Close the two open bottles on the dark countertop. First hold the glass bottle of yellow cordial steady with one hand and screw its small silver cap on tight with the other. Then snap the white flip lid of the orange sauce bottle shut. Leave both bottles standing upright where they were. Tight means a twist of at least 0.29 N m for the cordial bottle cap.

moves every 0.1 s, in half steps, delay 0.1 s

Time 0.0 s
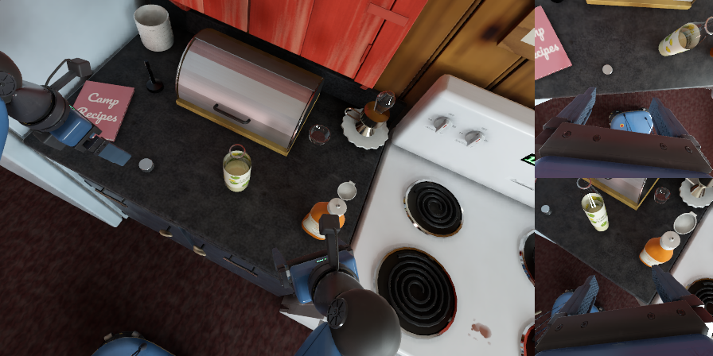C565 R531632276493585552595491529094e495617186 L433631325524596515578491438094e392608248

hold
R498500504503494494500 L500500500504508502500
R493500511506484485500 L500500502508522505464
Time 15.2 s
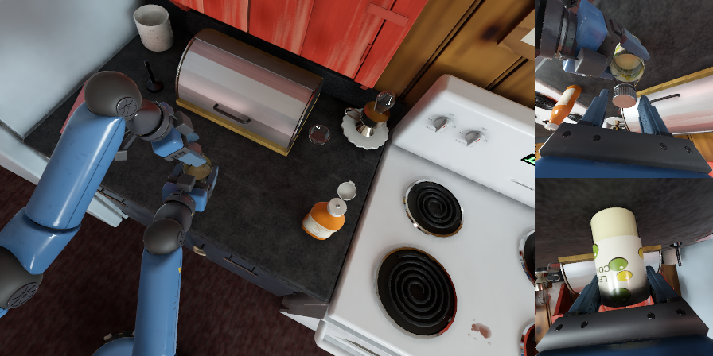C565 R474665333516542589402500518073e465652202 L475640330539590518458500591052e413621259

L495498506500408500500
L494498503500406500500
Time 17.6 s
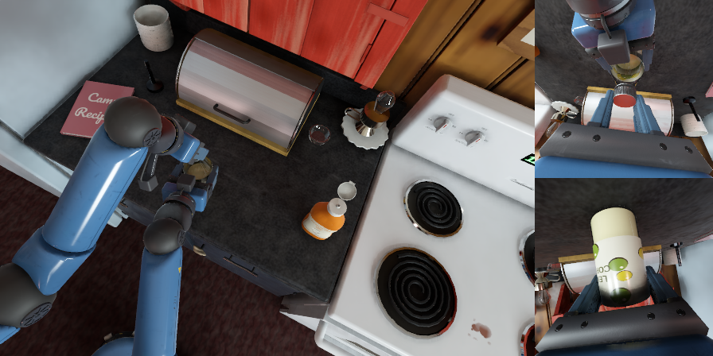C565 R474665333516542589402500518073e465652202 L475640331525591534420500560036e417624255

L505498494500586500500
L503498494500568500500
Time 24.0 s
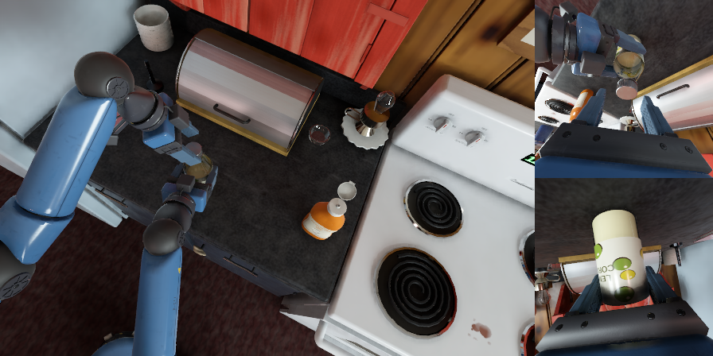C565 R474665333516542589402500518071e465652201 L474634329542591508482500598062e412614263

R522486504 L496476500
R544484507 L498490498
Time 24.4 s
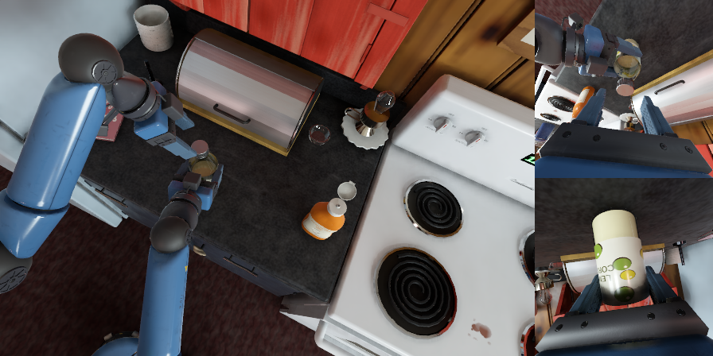C565 R479664334516542589402500518071e467651203 L473629330541591508482500598062e412612264

R569494509
R567496509
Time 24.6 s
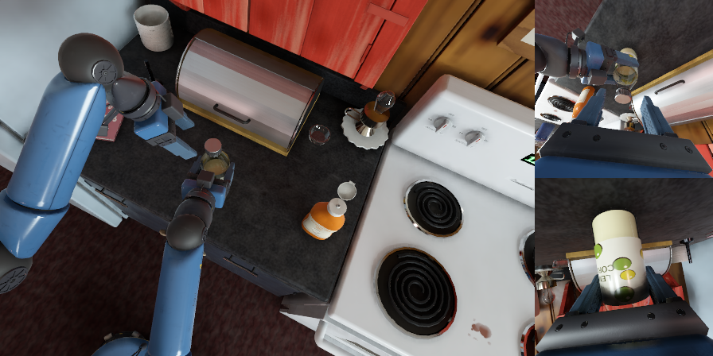C565 R487664335516542589402500518071e470650204 L473629329541591508482500598062e412612264

R554500506
R530506501
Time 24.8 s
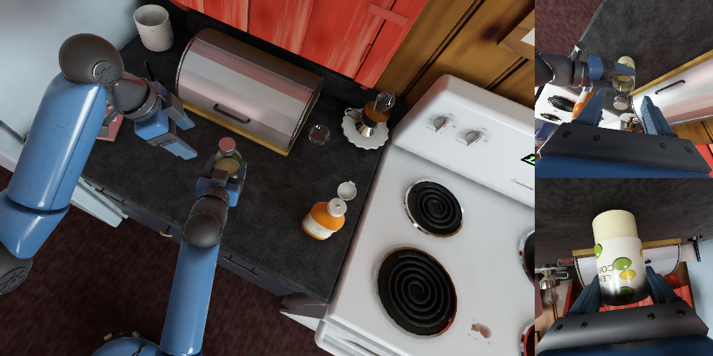C565 R494664337516542589402500517071e474648205 L473629329541591508482500598062e412612264

R512506499500500500523
R504502498
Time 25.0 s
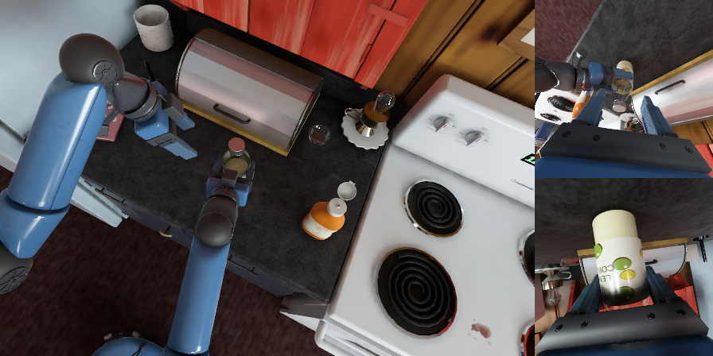C565 R498665337516542589402500517071e476647206 L473629330541591507482500598062e412612264

hold
R498502498
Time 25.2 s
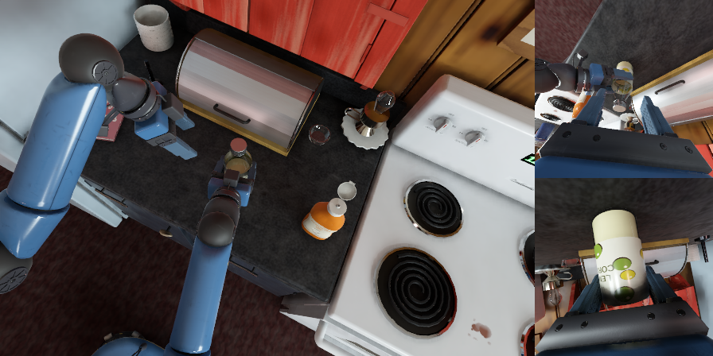C565 R499665337516542589402500517075e476647206 L473629329541591508482500598062e412612264

hold
hold
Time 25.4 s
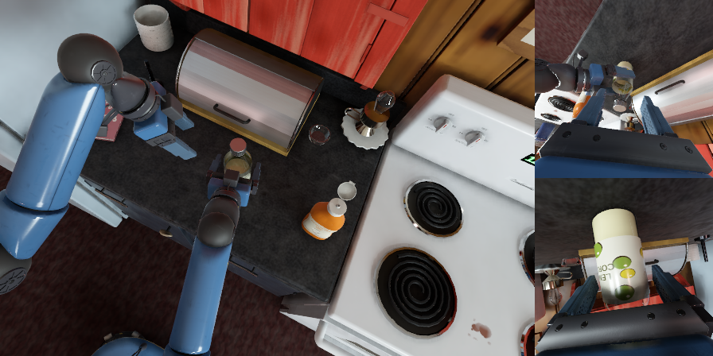C565 R499665337516542589402500517094e476647206 L473628329541591508482500598062e412612264

hold
hold
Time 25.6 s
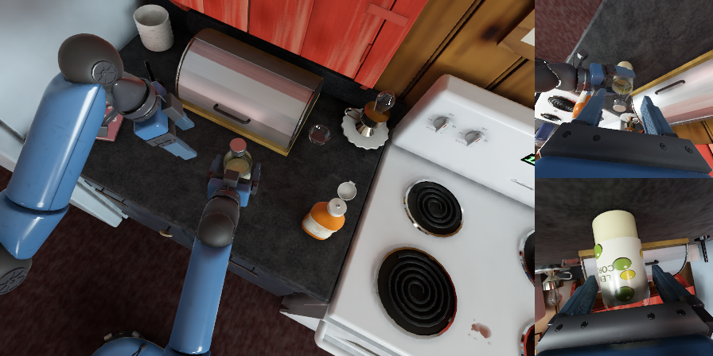C565 R499665337516542589402500517094e476647206 L473629329541591508482500598062e412612264

hold
hold
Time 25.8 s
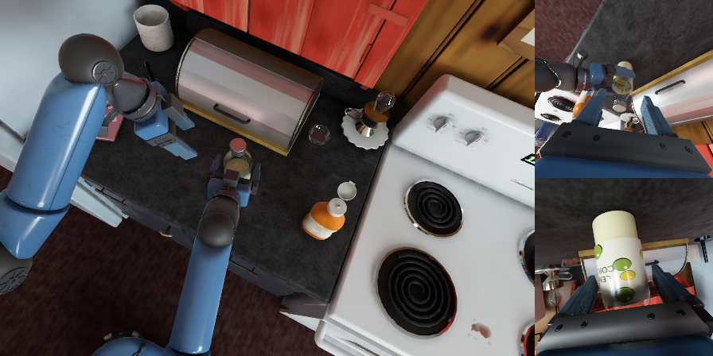C565 R499666337516542589402500517094e476647206 L473629329541591508482500598062e412612264

hold
hold
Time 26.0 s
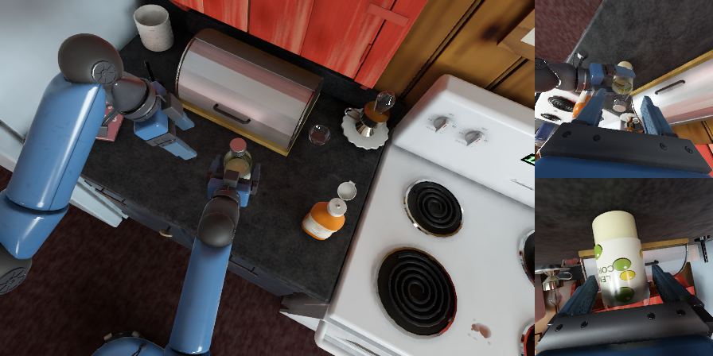C565 R498666337516542589402500517094e476647206 L473629329541591508482500598062e412612264

hold
L498498498
R498498496
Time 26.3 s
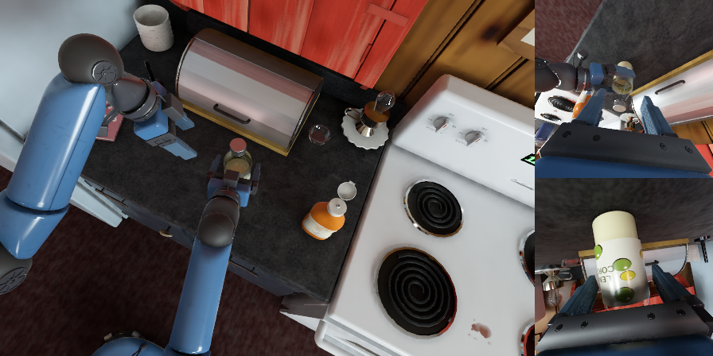C565 R499666337516542589402500517094e476647206 L473629329541591508482500598062e412612264

R496496481
R494494461
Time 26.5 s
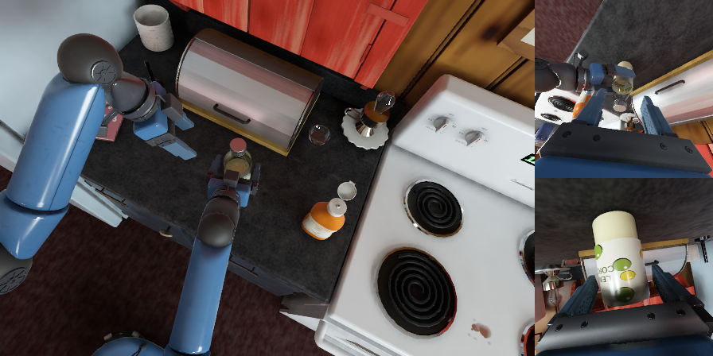C565 R498666337516542589402500517094e476647206 L473628329541591508482500598062e412612264

R490492439
R488482424502500500500
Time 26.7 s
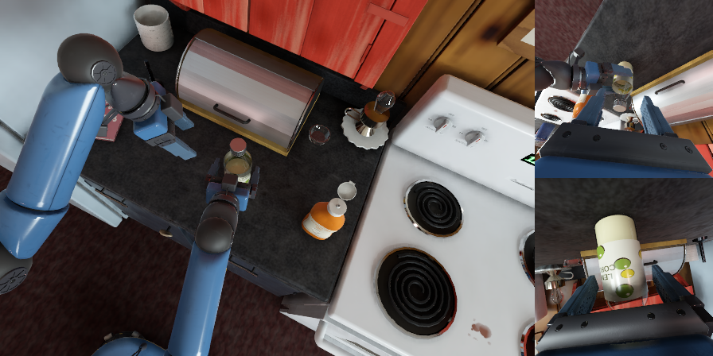C565 R498665333516542589402500517094e475651202 L473629329541591507482500598062e412612264

R495458433506500499500
R505430456510500497460
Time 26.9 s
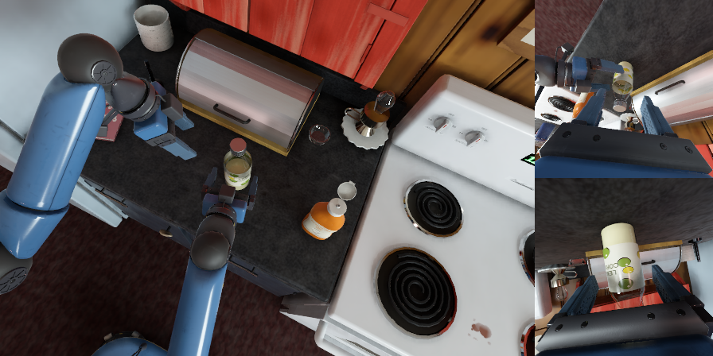C565 R496663325516542589402500517094e474656195 L473629329541591507482500598062e412612264

R516402482515500495460
R524382499519500494460
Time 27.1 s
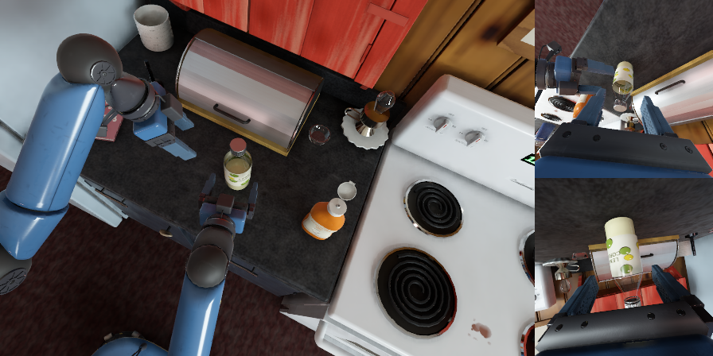C565 R497656319516538591402500517094e474659191 L473628329541591508482500598062e412612264

R528374503521502494500
R526370497521502494460
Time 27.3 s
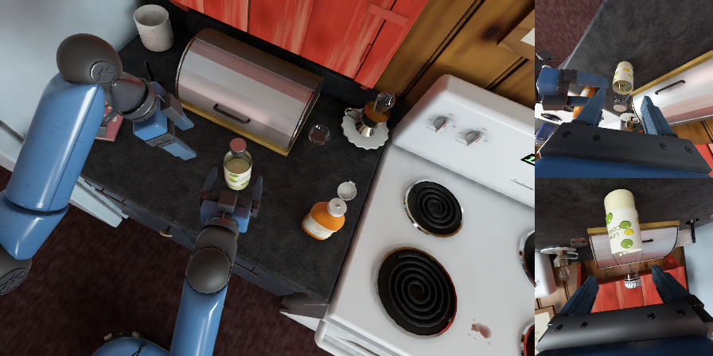C565 R499643319517532593402501517087e475658193 L473628329541591508482500598062e412612264

R525372489521500492460
R528370483521500492460
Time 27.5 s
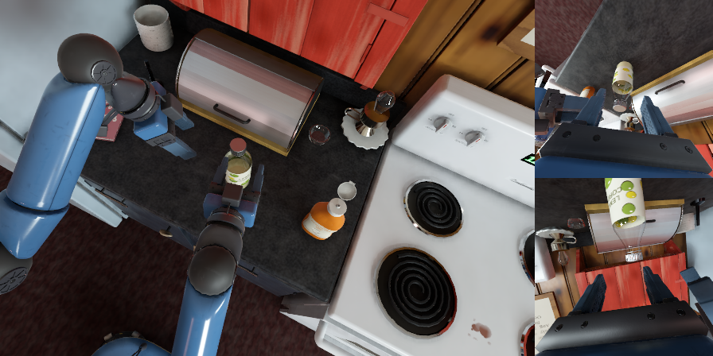C565 R502629319518524595402502518058e477656195 L473629329541591507482500598062e412612264

R530372479519500492460
R529374477519500490470 L504498500
